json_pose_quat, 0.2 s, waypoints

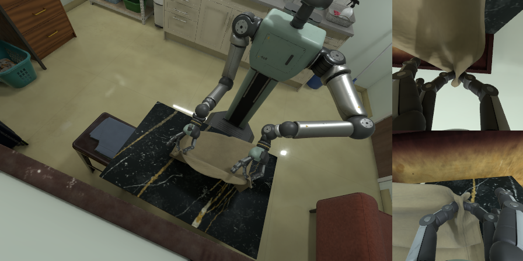R 732 -172 869, 89 8 -45, 9 -100 1, 1, tips 0 -6 143, 23 78 145, 0 13 144, -23 78 145. L 708 167 954, 89 9 -45, -10 100 0, 0, tips 0 9 143, 23 -78 145, 0 -8 146, -23 -77 145. Base. Camera 1077 -34 1709, -50 -14 -85, -50 85 15
{"right": {"position": [0.732, -0.172, 0.869], "rotation": [0.022, -0.849, -0.042, -0.526], "gripper": 0.001, "thumb": [0.000, -0.006, 0.143], "index": [0.023, 0.078, 0.145], "middle": [0.000, 0.013, 0.144], "ring": [-0.023, 0.078, 0.145]}, "left": {"position": [0.708, 0.167, 0.954], "rotation": [0.523, -0.041, 0.851, 0.026], "gripper": 0.000, "thumb": [0.000, 0.009, 0.143], "index": [0.023, -0.078, 0.145], "middle": [0.000, -0.008, 0.146], "ring": [-0.023, -0.077, 0.145]}, "base": [0.000, 0.000, 0.000]}

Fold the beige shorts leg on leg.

{"right": {"position": [0.733, -0.172, 0.863], "gripper": 0.000, "thumb": [0.000, 0.019, 0.127], "middle": [0.000, -0.023, 0.122]}, "left": {"position": [0.708, 0.167, 0.942], "rotation": [0.527, -0.040, 0.848, 0.025], "thumb": [0.000, -0.017, 0.128], "index": [0.023, -0.079, 0.145], "middle": [0.000, 0.031, 0.117], "ring": [-0.023, -0.078, 0.145]}, "base": [0.001, 0.000, 0.000]}
